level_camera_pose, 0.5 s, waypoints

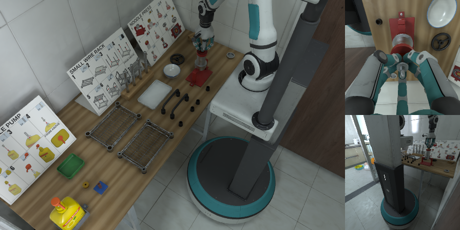R 173 1100 1232, 0 100 0, 2 0 100, 18, tips 0 -17 146, 16 -6 147, 10 14 146, -10 14 146, -16 -5 146. Base. Camera 2093, 1 82 58, 100 -1 0
R543775558500600500502500600018t500500500i500500500m500500500r500500500l500500500 B500500500

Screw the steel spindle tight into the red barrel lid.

R543775558500600500587500549003t500515491i479509487m487483486r512483488l520506487
